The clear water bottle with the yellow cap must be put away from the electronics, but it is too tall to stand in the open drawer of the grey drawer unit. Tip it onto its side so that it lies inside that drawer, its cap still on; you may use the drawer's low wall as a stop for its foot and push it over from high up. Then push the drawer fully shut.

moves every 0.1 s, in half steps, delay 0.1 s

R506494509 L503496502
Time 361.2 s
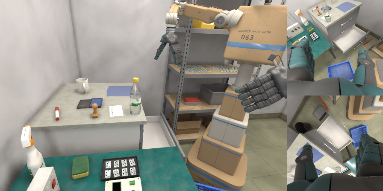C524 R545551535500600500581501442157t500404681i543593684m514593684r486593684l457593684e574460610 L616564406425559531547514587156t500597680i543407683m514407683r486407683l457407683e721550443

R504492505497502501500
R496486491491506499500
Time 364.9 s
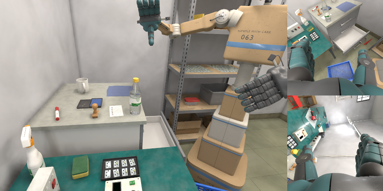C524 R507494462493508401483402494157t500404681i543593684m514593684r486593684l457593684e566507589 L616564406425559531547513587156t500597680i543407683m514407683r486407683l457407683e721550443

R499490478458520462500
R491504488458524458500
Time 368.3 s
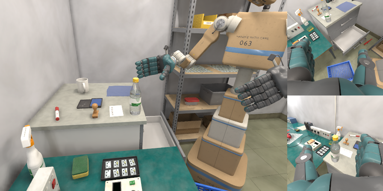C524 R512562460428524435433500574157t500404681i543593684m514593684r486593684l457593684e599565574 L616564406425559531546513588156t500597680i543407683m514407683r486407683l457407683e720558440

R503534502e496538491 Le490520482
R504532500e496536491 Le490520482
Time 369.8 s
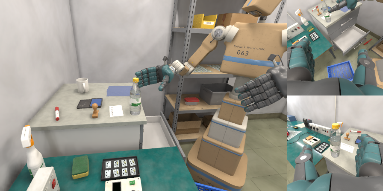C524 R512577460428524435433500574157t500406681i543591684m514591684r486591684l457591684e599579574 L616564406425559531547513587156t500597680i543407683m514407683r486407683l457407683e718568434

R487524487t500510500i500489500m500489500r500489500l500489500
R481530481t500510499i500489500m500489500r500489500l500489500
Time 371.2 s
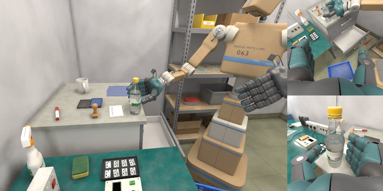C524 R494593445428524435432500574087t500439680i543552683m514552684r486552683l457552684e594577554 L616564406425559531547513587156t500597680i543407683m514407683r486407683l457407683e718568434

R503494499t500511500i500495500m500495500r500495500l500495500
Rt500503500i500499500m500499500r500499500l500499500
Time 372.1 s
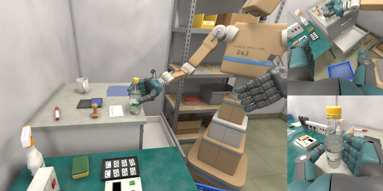C524 R494593445428524435433500574057t500454681i543537684m514537684r486537684l457537684e594576553 L616564406425559531547513587156t500597680i543407683m514407683r486407683l457407683e718568434

Rt500503499i500498499m500498499r500497499l500497499
Rt500508498i500494499m500494499r500494499l500494499
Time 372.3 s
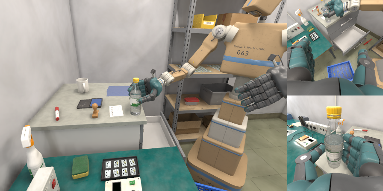C524 R494593444428524435433500574057t500454681i543537684m514537684r486537684l457537684e594576553 L616564406425559531547513587156t500597680i543407683m514407683r486407683l457407683e718568434

Rt500514497i500492498m500492498r500492498l500492498
Rt500515497
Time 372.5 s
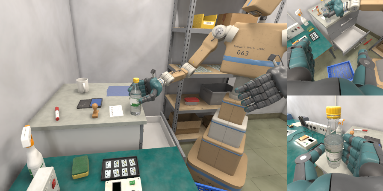C524 R494593444428524435433500574056t500454681i543536684m514536684r486536684l457536684e594576553 L616564406425559531547513587156t500597680i543407683m514407683r486407683l457407683e718568434

hold
hold
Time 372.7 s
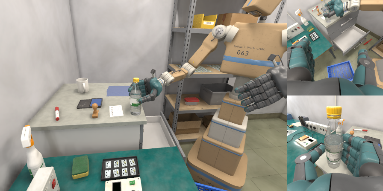C524 R494593444428524435433500574054t500455680i543535683m514535683r486535683l457535683e594576553 L616564406425559531547513587156t500597680i543407683m514407683r486407683l457407683e718568434

hold
hold
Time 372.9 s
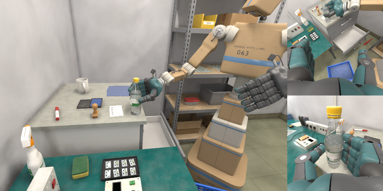C524 R494593444428524435433500574053t500456680i543535683m514535683r486535683l457535683e594576553 L616564406425559531547513587156t500597680i543407683m514407683r486407683l457407683e718568434

R503480502
R505464503
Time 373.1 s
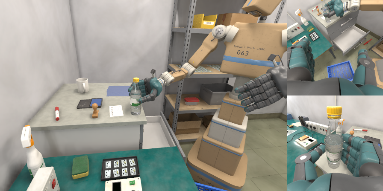C524 R494593444428524435433500574053t500456680i543534683m514534683r486534683l457534683e594576553 L616564406425559531547513587156t500597680i543407683m514407683r486407683l457407683e718568434

R515442507499496506500
R529436518500494512500
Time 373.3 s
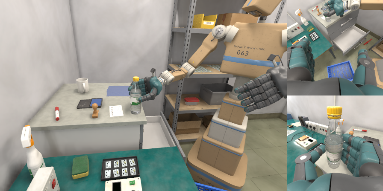C524 R494590445428525435433500574052t500456680i543534683m514534683r486534683l457534683e593576554 L616564406426559531547513587156t500597680i543407683m514407683r486407683l457407683e718568434

R551450539508492517500
R571470553517490522500
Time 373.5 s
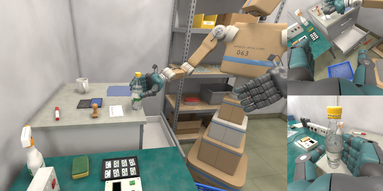C524 R496584447429522433431497573052t500457680i543534683m514534683r486534683l457534683e594576558 L616564406426559531547513587156t500597680i543407683m514407683r486407683l457407683e718568434

R580488561524490522500
R582496561527492521500
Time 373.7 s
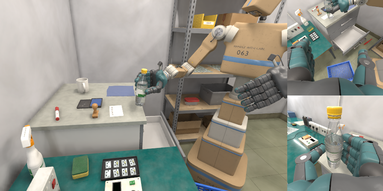C524 R504581452430521432429487569052t500457680i543534683m514534683r486534683l457534683e597579566 L616564406425559531547513587156t500597680i543407683m514407683r486407683l457407683e718568434

R579506559527492517500
R575520558529494513500
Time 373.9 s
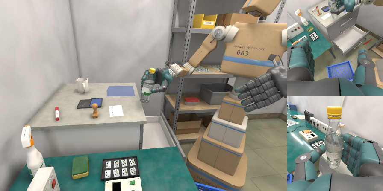C524 R513581459430523432429474565052t500457680i543534683m514534683r486534683l457534683e602581574 L616564406425559531547513587156t500597680i543407683m514407683r486407683l457407683e718568434

R565538555531496507500
R555556551532498501500
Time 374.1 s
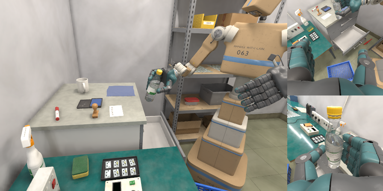C524 R521583466430527434429463560052t500457680i543534683m514534683r486534683l457534683e607582581 L616564406425559531547513587156t500597680i543407683m514407683r486407683l457407683e718568434

R540570541533498499500
R528580531535500496500
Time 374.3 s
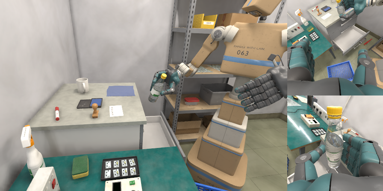C524 R527590472430534437429456555052t500457680i543534683m514534683r486534683l457534683e612584585 L616564406425559531547513587156t500597680i543407683m514407683r486407683l457407683e718568434

R514582523535502493500
R508580517533500492500
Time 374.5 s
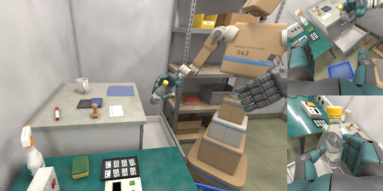C524 R530599476431543442428449548052t500456680i543534683m514534683r486534683l457534683e617586585 L616564406425559531547513587156t500597680i543407683m514407683r486407683l457407683e718568434

R503578514533498492500
R502576513536498492500
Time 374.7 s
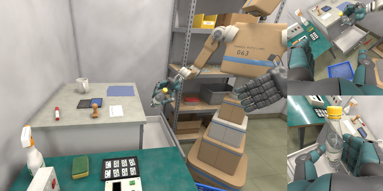C524 R531609478432552448427446542052t500456680i543534683m514534683r486534683l457534683e619587582 L616564406425559531547513587156t500597680i543407683m514407683r486407683l457407683e718568434

R502572513534496491500
R503568511534496491500
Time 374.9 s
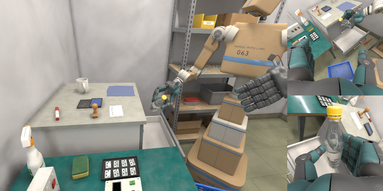C524 R530618479434561455425443533052t500456680i543534683m514534683r486534683l457534683e619588578 L616564406425559531547513587156t500597680i543407683m514407683r486407683l457407683e718568434

R503568511534496491500
R502564508532494490500
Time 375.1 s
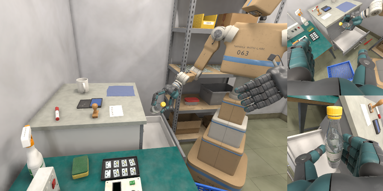C524 R530627481437568463422442524052t500456680i543534683m514534683r486534683l457534683e618588574 L616564406425559531547514587156t500597680i543407683m514407683r486407683l457407683e718568434

R501562510531494488500
R501560510532494487500
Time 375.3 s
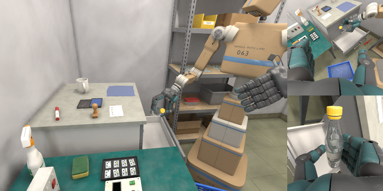C524 R530635482441575470420443515052t500456680i543534683m514534683r486534683l457534683e617589570 L616564406425559531547514587156t500597680i543407683m514407683r486407683l457407683e718568434

R503556511532492487500
R502552508532492487500
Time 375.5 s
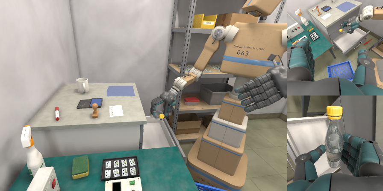C524 R530643483445581479416446507052t500456680i543534683m514534683r486534683l457534683e615588565 L616564406425559530547514587156t500597680i543407683m514407683r486407683l457407683e718568434

R500552507531494484500
R500548504531496484500
